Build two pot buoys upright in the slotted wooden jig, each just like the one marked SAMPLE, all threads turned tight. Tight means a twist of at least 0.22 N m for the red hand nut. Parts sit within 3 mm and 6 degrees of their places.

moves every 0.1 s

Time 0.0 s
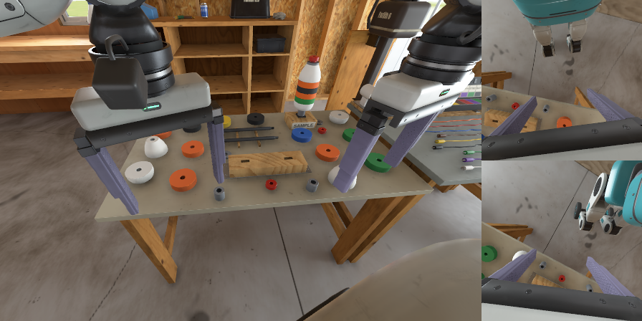C541 R558563310500600500411500455128e623507274 L474562299500600500411500455128e413511259 E473541

hold
L500500501
L500501503501500500500
L500503507503500499500
L501505512505500499500
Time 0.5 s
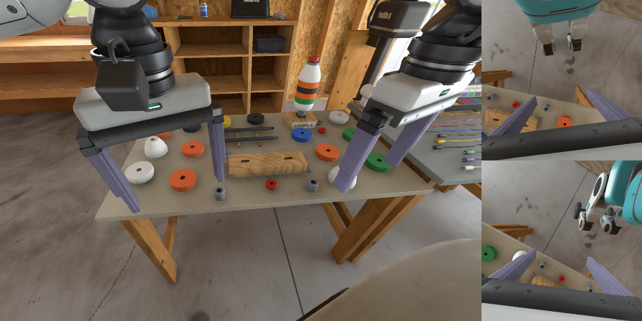C541 R558563310500600500411500455128e623507274 L474563300501600502411501455128e412511259 E473541

L500507518508500499500
L501508523510501499500
L501508527512502498500
L501508531514502498500
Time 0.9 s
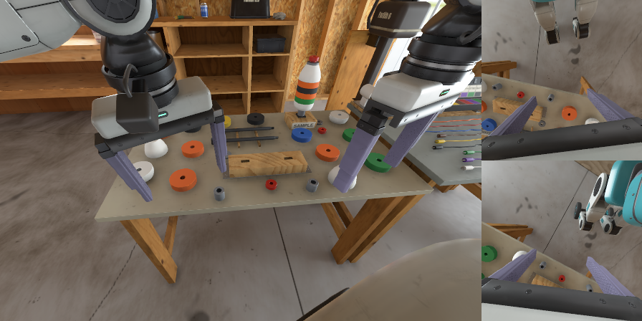C541 R558563310500600500411500455128e623507274 L475566310503599516410509457128e411513259 E473541

L501508535516503498500e494505498
L502506539517505498500e494505498
L502503541519506499500
L504500541521508499500
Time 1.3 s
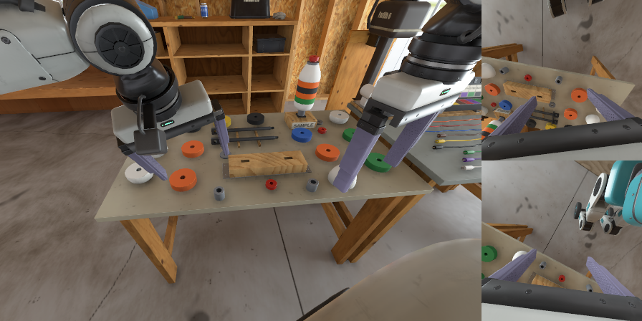C541 R558563310500600500411500455128e623507274 L475569327507591540408521467128e409516258 E473541

L507498540523510499500
L510494539524512500500e490511497
L514491535525515500500e490510496
L519487529526518501500e490511496
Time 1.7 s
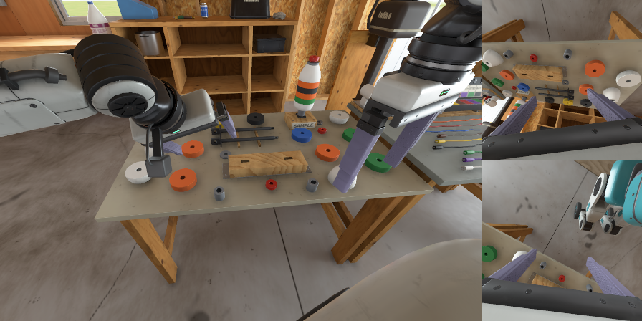C541 R558563310500600500411500455128e623507274 L480567343517572567405529493128e405521258 E473541

L523484521527520502500e490513496
L528478514528523503500e489514495
L532470506530526504500e487515493
L530460500532527505500e487514492
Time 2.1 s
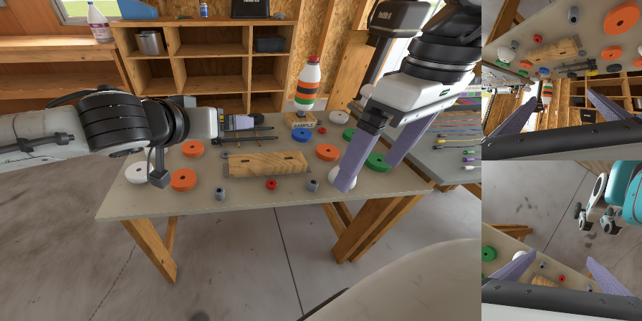C541 R558563310500600500411500455128e623508274 L492557350541542581409518537128e400526255 E473541

L525450494534527507500
L519442489537526509500
L512441483539524510500
L505446475541522512500
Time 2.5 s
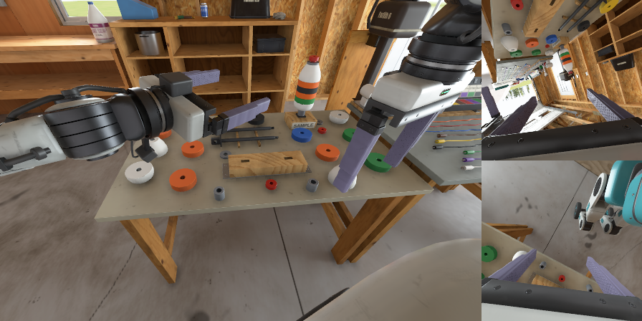C541 R558563310500600500411500455128e623507274 L500534345569506572431476568128e394530251 E473541

L500453468542520515500
L494463463543518517500
L486472460545515518500
Re500499500 L475482461546512519500e483523480
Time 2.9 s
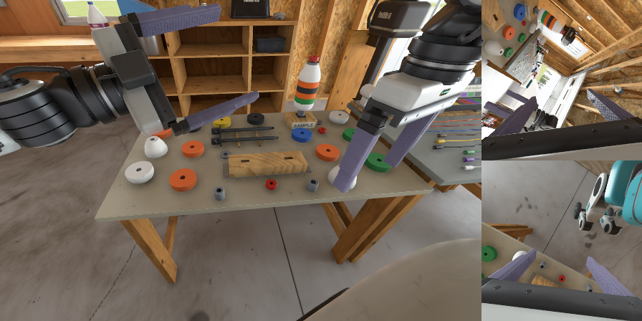C541 R558563310500600500411500455128e623508274 L497517330587487548462421548128e387536244 E473541

L463492464546508522500e483525475
L454504471544504524500e483526472
L448517478540501526500e485524471
L444529484535498528500e487523470
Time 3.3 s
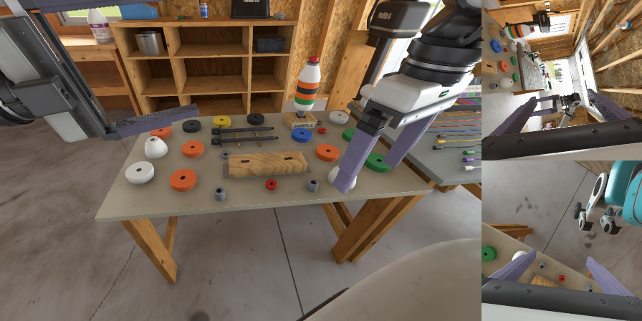C541 R558563310500600500411500455128e623508274 L478518317594495535499401488128e380546231 E473541

L440537489531497531500e488520468
L436544492525496533500e490514470
L432547493520495533500e492512471
L429547492515495533500e493510470
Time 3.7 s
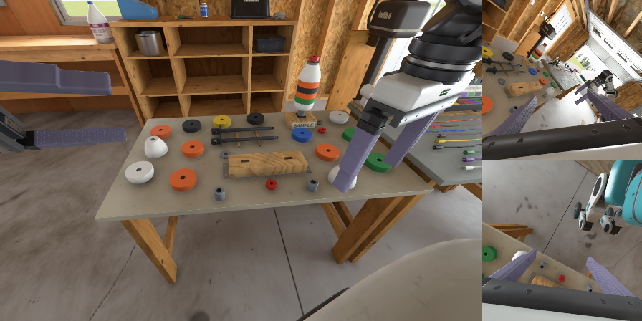C541 R558563310500600500411500455128e623508274 L451537312587524544545424453128e375553217 E473541

L426546491510495533500e495508473
L425544488506495532500e496506474
L426540484503495530500e496502475
L428534480500495528500e497501477
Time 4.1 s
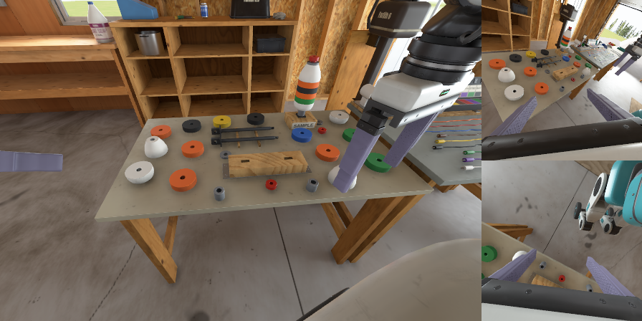C541 R558563310500600500411500455128e623508275 L418556307563556554577460451128e373555205 E473541

L432528477497495525500e498500479
L439524475495495522500e499500482
L445519475495496519500e500501485
L453514476495496516500e500500487
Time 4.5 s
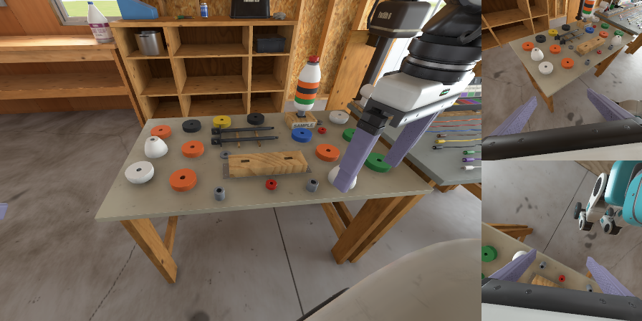C541 R558563310500600500411500455128e623508275 L390567296537576554590486458128e373556197 E473541

L461511478494496513500e499497489
L469508481495497511500e500499492
L477504485496498508500e500499495
L486503490497499505500e500499496
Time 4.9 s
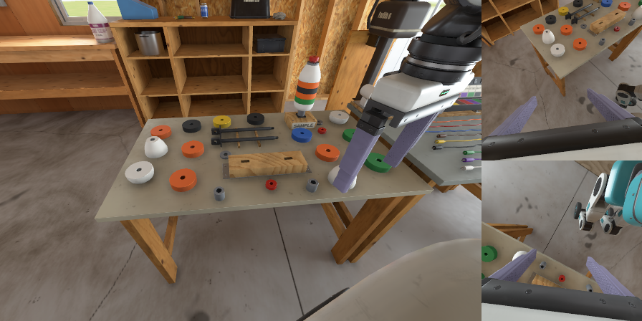C541 R558563310500600500411500455128e623508275 L376570287521584550593499462128e373555192 E473541

L493502495
hold
L500500500
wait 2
B500500499
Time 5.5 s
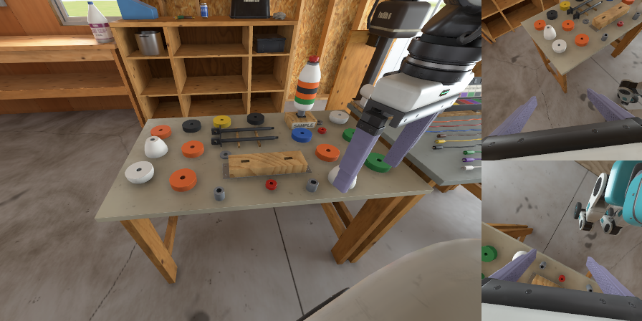C541 R558563310500600500411500455128e623508275 L374571286520585549593500463128e373555192 E473541

B500500493
B499500484
B499500474
B498500466
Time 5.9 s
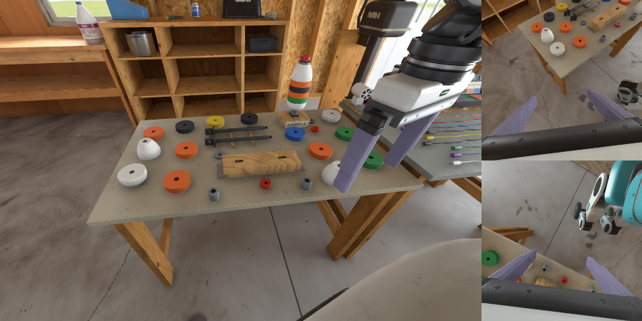C541 R558563310500600500411500455128e623508275 L374571286520585549593500463128e373555192 E473541

R501500500 B498500457
L501500501 B497500449
B497500442
B497500436
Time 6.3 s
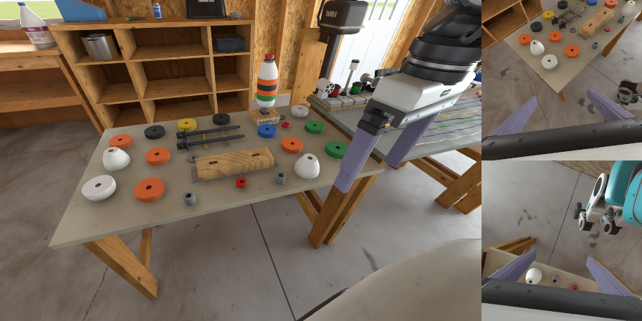C541 R558563310500600500411500455128e623508274 L375571286520585549593500463128e373555192 E473541

B497500431
B496501426
R501500499 B496501423
L500500500 B496500421
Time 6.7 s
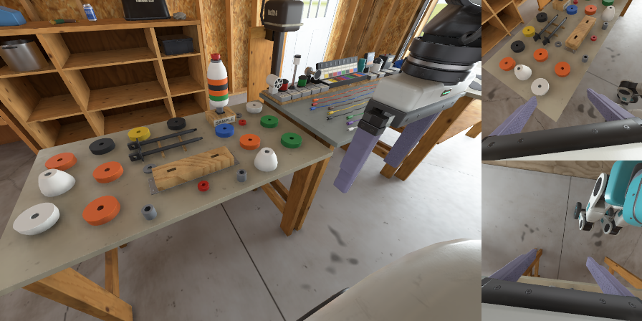C541 R558563310500600500411500455128e624508274 L375571286520585548593500463128e373555192 E473541

L500500501 B496500420
B496500420
B496500421
B496500423
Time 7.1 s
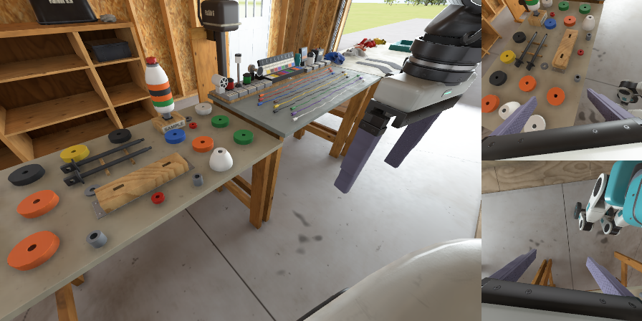C541 R558563310500600500411500455128e624509274 L375571287520585548593500463128e373555193 E473541

B496501426
B497501431
B497500436
B497500442
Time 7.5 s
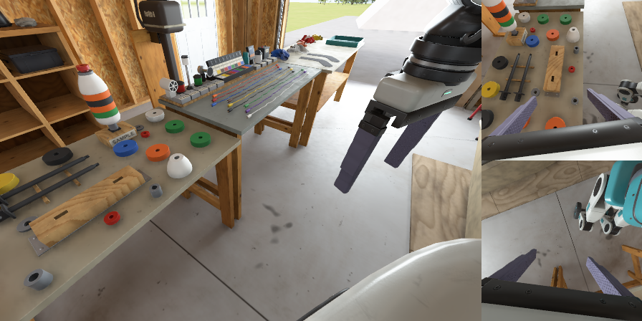C541 R558563310500600500411500455128e624509274 L375571287520585548593500463128e373555193 E473541

R500500500 B497500450
R499500500 L499500499 B498500458
L499500499 B499500466
B499500474
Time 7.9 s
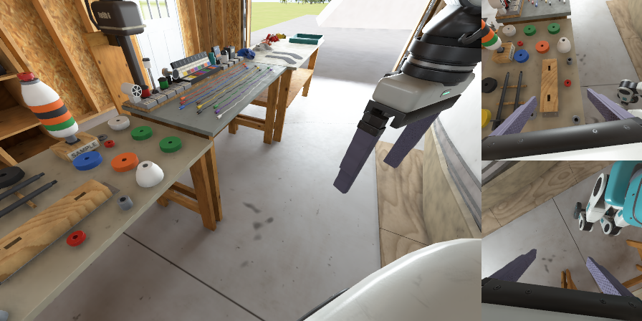C541 R558563310500600500411500455128e623508274 L375571286520585548593500463128e373555192 E473541

L500500499 B499500484
R499499500 L499500498
B505500505
B515500517
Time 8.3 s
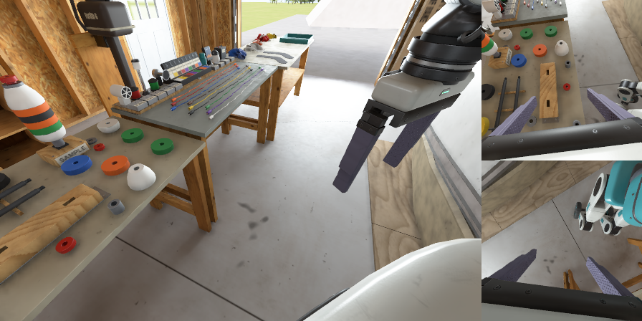C541 R558563310500600500411500454128e623508275 L374570286520585549593500463128e373555192 E473541

R500501501 B526501530
R499501502 L499502501 B536501543
L499501500500499500500 B545502554
L499501500 B552503562
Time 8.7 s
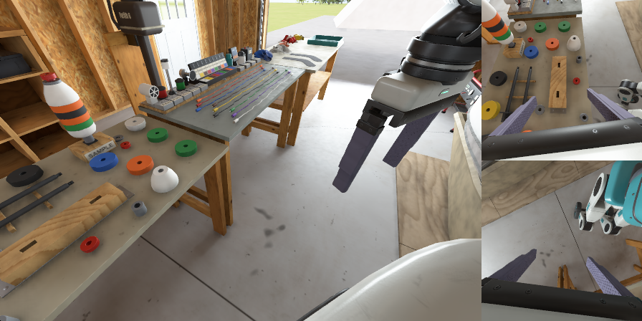C541 R558563310500600500411500454128e623508275 L374571286519585549593500463128e373555191 E473541

R499501501 L499501500 B558504568
B561504573
L499500499 B563504575
B562504575
